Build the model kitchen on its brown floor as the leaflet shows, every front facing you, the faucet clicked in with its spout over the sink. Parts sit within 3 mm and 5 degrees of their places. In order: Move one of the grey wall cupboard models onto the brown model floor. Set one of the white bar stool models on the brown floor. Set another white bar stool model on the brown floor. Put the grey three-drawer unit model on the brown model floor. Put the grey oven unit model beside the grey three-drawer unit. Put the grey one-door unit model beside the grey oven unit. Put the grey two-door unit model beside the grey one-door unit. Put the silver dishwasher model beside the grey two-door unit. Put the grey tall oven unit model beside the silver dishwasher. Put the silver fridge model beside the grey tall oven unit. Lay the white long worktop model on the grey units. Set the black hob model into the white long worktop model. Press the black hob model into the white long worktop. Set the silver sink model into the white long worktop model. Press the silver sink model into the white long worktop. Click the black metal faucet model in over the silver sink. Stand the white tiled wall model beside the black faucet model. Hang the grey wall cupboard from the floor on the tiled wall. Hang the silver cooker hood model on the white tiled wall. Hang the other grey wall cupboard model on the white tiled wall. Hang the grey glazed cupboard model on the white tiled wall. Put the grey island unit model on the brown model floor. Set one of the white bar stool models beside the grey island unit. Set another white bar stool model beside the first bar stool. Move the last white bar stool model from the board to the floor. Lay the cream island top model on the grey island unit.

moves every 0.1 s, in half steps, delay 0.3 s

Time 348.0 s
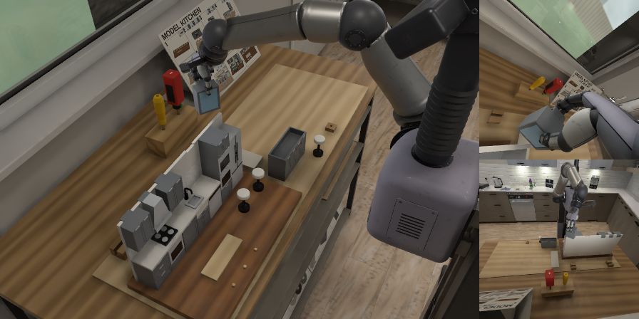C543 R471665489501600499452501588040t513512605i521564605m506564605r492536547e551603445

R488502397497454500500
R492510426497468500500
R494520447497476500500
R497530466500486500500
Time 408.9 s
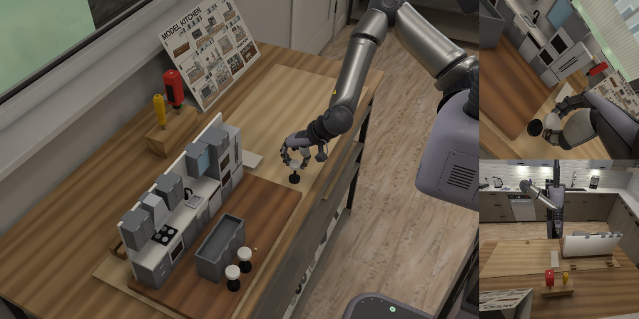C543 R527717471501600501411500545026t513519604i520557605m505558605r492536546e582630512

R423480363498422501500
R423484366498424501500
R427492371498428501500e451534426
R433502384498434501500e453550432
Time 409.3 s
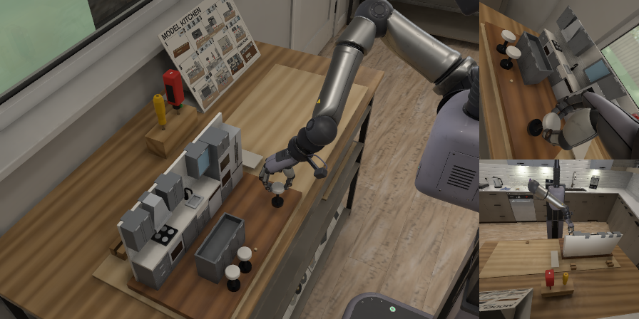C543 R514713447501600502400501501026t513519604i520557605m505558605r492536546e572630500

R453520417498454501500e463556453
R472536455498474501500
R490532485
hold
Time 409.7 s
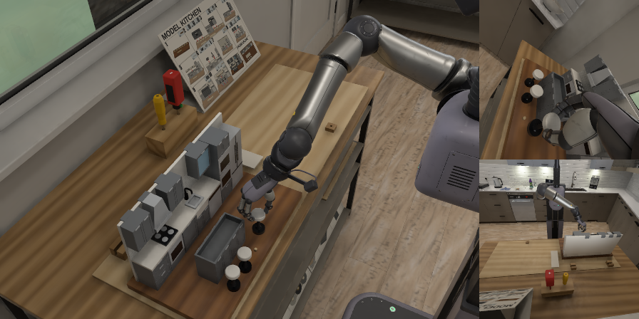C543 R500712422501600502411502454026t513519604i520557605m505558605r492536546e562637485

hold
hold
hold
R500500500
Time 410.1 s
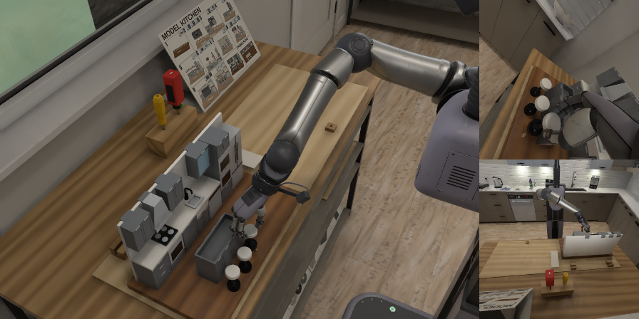C543 R498717419500600502415501448026t513519604i520557605m505558605r492536546e560641483

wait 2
R510504502501500502500
R516510507504500502500
R519514507
R516516507503500500500
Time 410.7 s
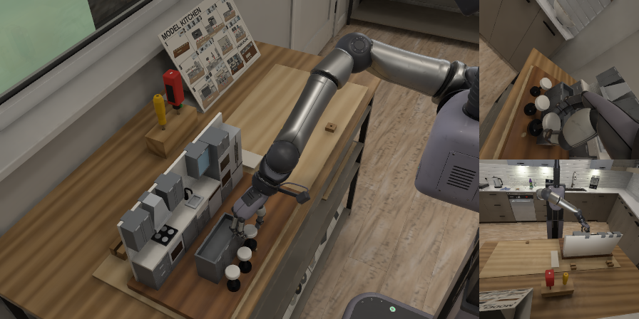C543 R498717419500600502415501448026t513519604i520557605m505558605r492536546e560641483

R508516504
R504516502
R503516500t500514497m500493497
R502514499
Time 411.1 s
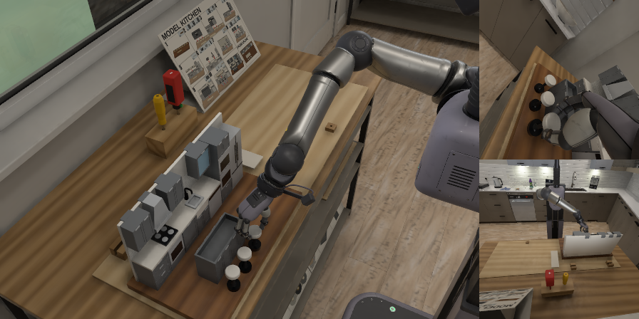C543 R501720420499600504415501448026t513519604i520557605m505558605r492536546e561640484

R502510499
R502506499
R502506499
hold
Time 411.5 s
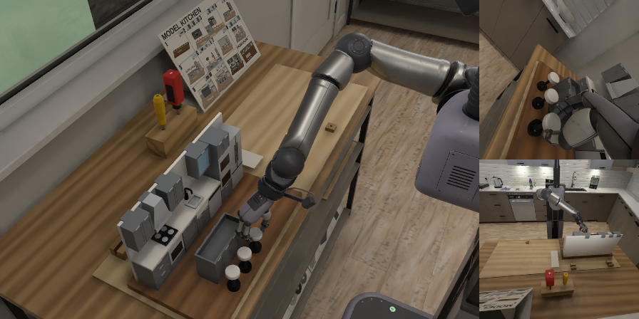C543 R501723420500600504415502448026t513519604i520557605m505557605r492536546e560641484

hold
R502500499
R502496499
R502496499
R502496499
R504498499t502515497i499494499m500494498
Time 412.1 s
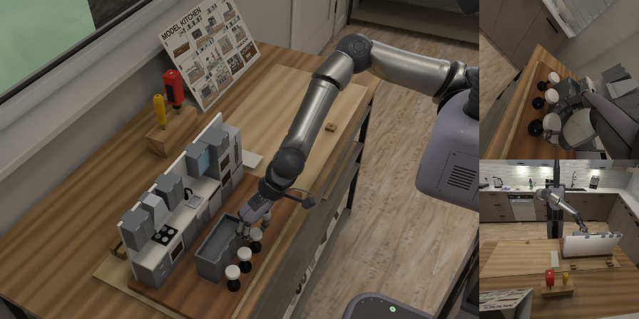C543 R501723420499600504415501448026t512519604i520557605m505557605r492536546e560641483

R504500499
R502502499
R500504500
R500506500
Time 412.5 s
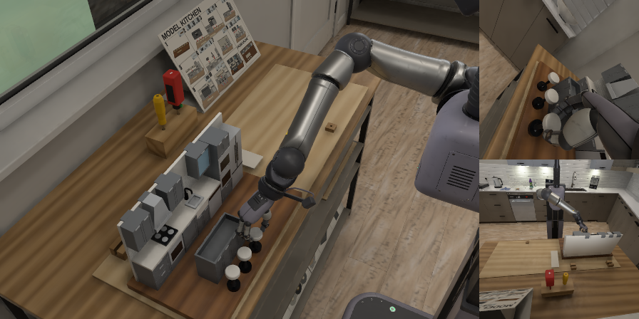C543 R501722420500600504415502448026t512519604i520557605m505557605r492536546e560641484

R502506499
R502506499
hold
hold
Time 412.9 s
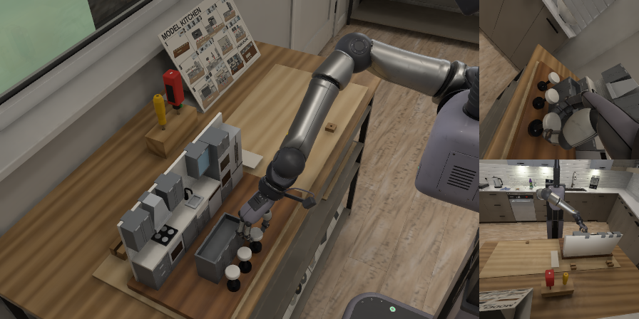C543 R501723420499600504415501448026t513519604i520557605m505558605r492536546e560641484

R502500499
R500496500
R498496501
R497496503
R498498501
R500500500
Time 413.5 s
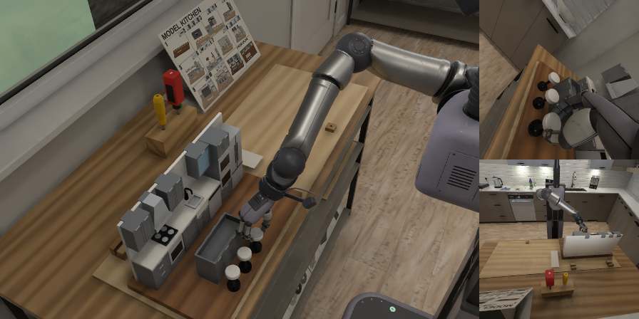C543 R501722420500600504415502448026t513519604i520557605m505558605r492536546e560641483

R500502500
R500504500
R502506499
R502506499
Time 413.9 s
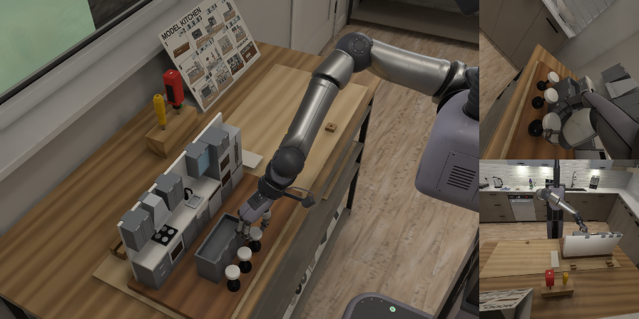C543 R501722421500600504415502448026t513519604i520557605m505558605r492536546e560641484

hold
hold
R502500499
R500496497
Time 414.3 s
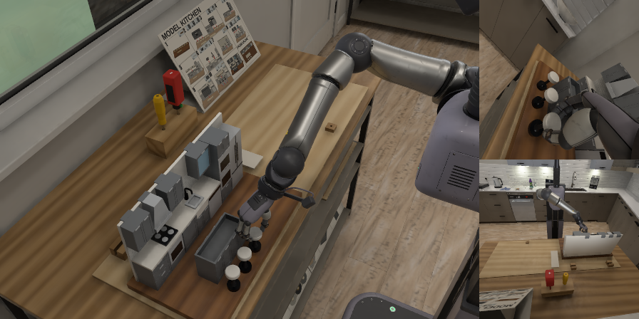C543 R501723421499600504415501448026t513519604i520557605m505558605r492536546e560641484

R499496496
R499496493
R500498494
R502500496
R502502499
R500504500
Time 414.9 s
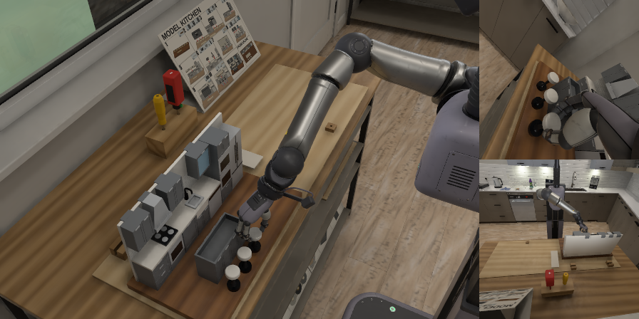C543 R501722420500600504415502448026t513519604i520557605m505558605r492536546e560641483

R500504500
R500506500
R502506499
hold
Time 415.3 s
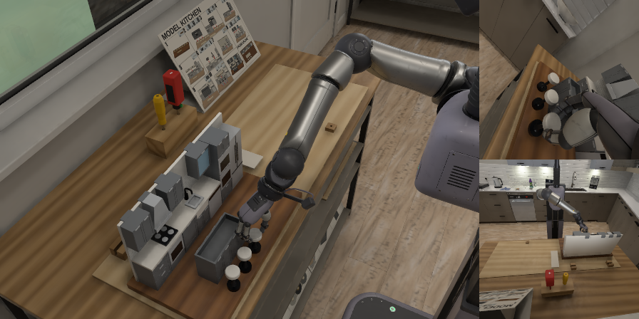C543 R501722420500600504415502448026t513519604i520557605m505558605r492536546e560641483

hold
hold
R500500500
R500496500
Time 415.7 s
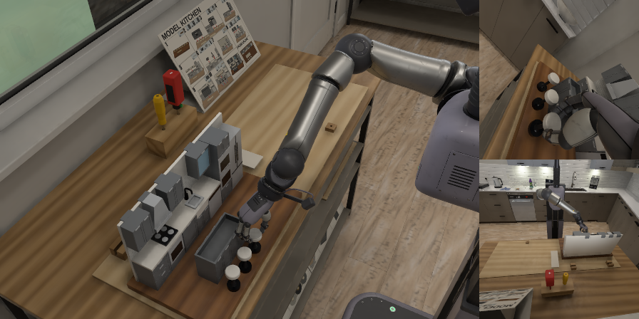C543 R501723420499600504415501448026t513519604i520557605m505558605r492536546e560641483

R500496503
hold
hold
R500500500
R500502500
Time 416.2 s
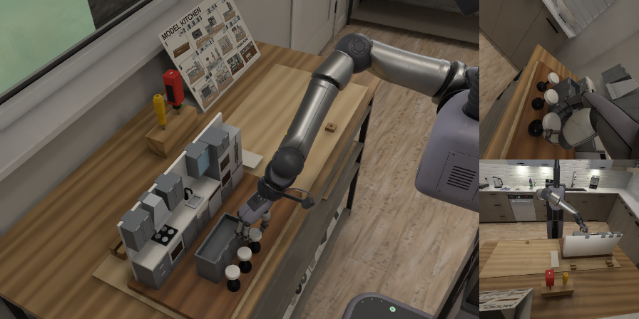C543 R501722420500600504415502448026t513519604i520557605m505558605r492536546e560641483

R500504500
R502506499
R502506499
R502506499
hold
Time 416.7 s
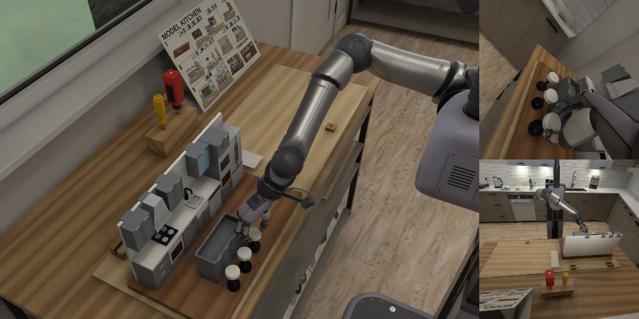C543 R501722420499600504415502448026t513519604i520557605m505558605r492536546e560641483

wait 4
R502502499
R500498500
R500494500
R500490500
hold
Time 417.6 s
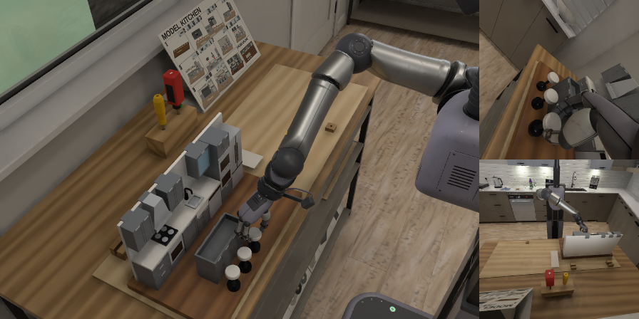C543 R501723420499600504415501448026t513519604i520557605m505558605r492536546e560641483

hold
hold
hold
hold
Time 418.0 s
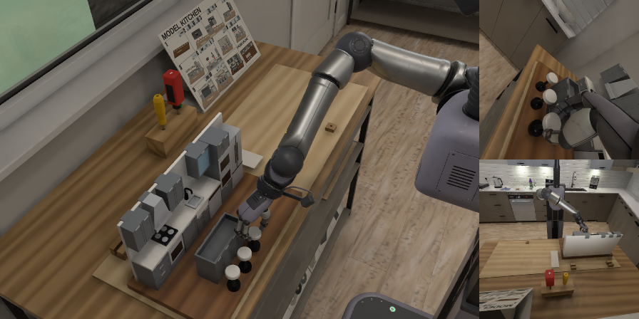C543 R501721420500600504415502448026t513519604i520557605m505558605r492536546e560640483

Ri499492498
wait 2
R503500500497500497500
R504502499495500494500
R504504499
hold
R502504499499500498500e498514507
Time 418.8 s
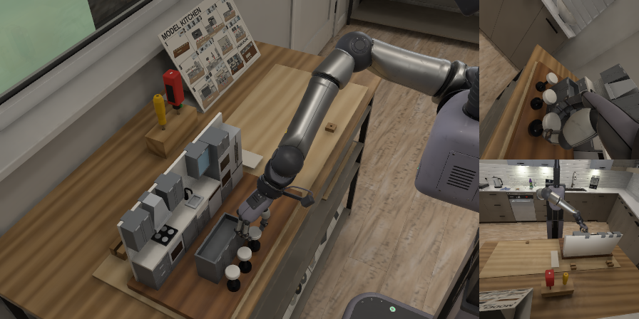C543 R501721420500600504415502448026t513519604i520557605m505558605r492536546e560640483

R502506499e500510506
R502506499
R500506500
hold
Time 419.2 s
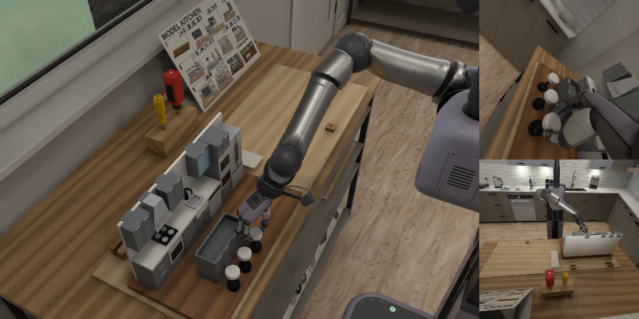C543 R501722420502600501415503448026t513519604i520557605m505558605r492536546e560641484

hold
hold
hold
hold
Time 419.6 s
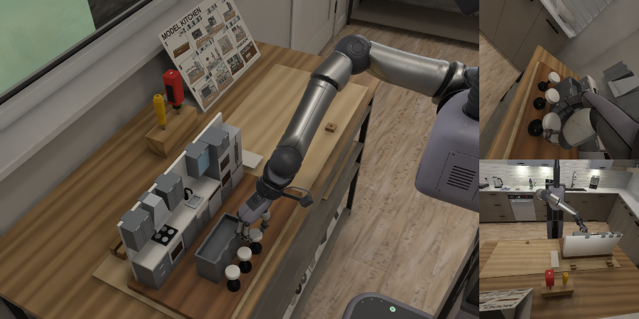C543 R501723420503600501415503448026t513519604i520557605m505558605r492536546e560643484

hold
R502502499t503522493i498488496m500490496r500500501
R503506500t503521494i498489497m500491497
Rt501507499i499497499m500497499r499500500
R502504499t500499500i500501500m500501500r500500499
Rt499497500i500503500m500503500
Rt500497500i500503500m500504500
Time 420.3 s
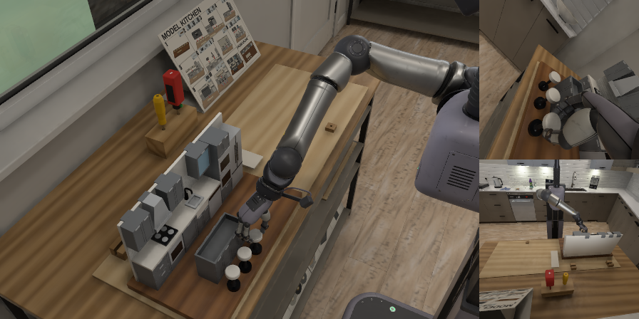C543 R501724420503600501415503448025t513519604i520557605m505558605r492536547e560643484

Rt500496500i500504500m500504500
Rt500494500i500508500m500507500r500499504
Rr500498506
Rr500499506
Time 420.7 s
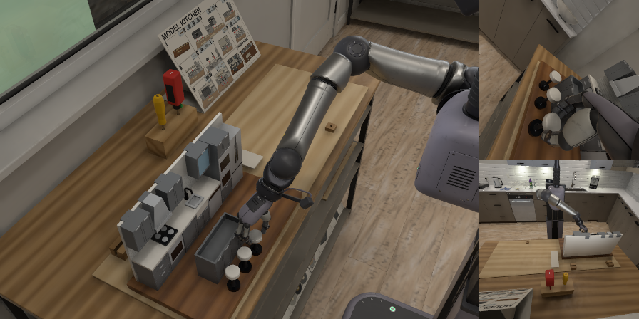C543 R501724420503600501415503448032t513516605i520560605m505561605r492536546e560643484

Rr500499505
Rr500500504
hold
hold
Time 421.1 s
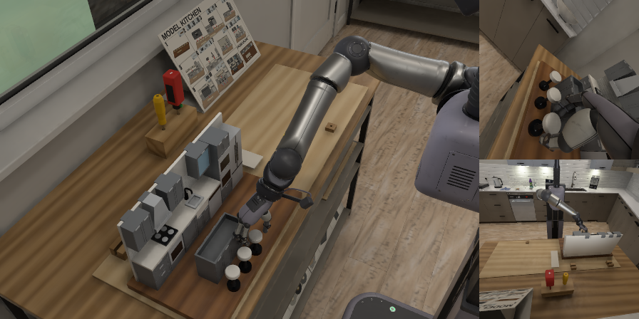C543 R501724420503600501415503448044t513511605i520567605m505567605r492534552e560643484

R502478499
R503454503t500496500i500504500m500504500
R504428526t500488500i500513500m500513500
R505418556t500486500i500513500m500515500e534460558
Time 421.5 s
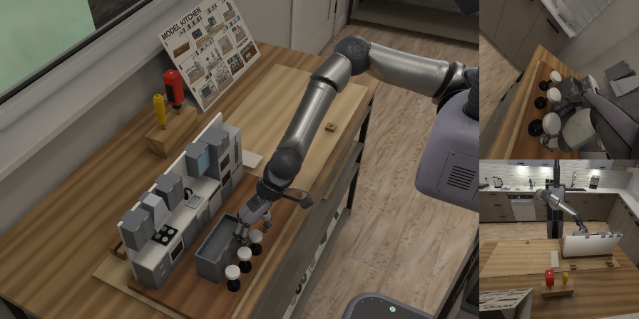C543 R501724420503600501415503448044t513511605i520568605m505567605r492534555e560643484

R511432596498500501500i500510500m500511500e547468586
R515454629498498501500e558486605
R516474649498492501500e569506615
R516480655500484500500e574528615
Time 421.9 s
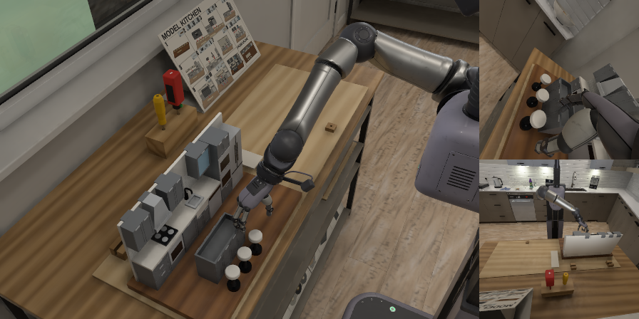C543 R502713426502600501415503448068t513499605i520580606m506580605r492534555e563637488

R516482655500474500500e576550608
R516482655500468500500e576560596
R516484655501462502500e573564580
R516486655501460502500e565558561
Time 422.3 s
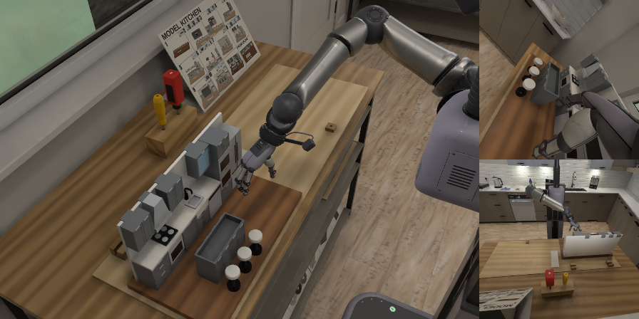C543 R504707451502600500418501443074t513496605i520582606m506583605r492534555e574637508

R516500652501460502500e550560544
R515518647500462500500
R515546642500464500500
R513566636500470500500
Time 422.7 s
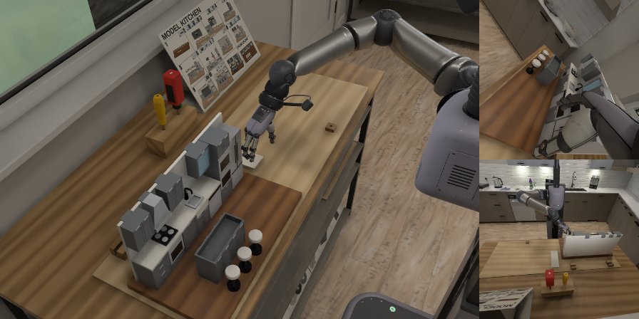C543 R507705479501600500432501427074t513496605i520582606m506583605r492534555e587647523

R512578632501478502500
R512582629501488502500
R513578623501494502500
R512572613
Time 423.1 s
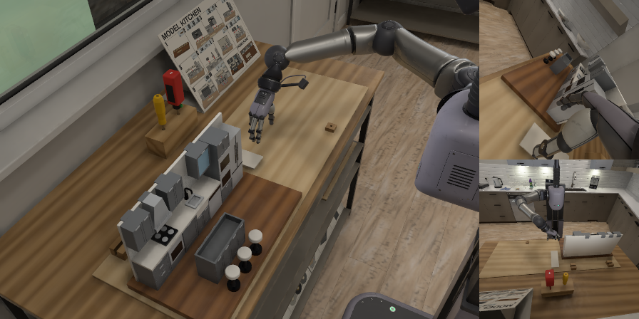C543 R509713504501600499448500414074t513496605i520582606m506583605r492534555e592657526

R511556590
R508540564
R504522536
hold
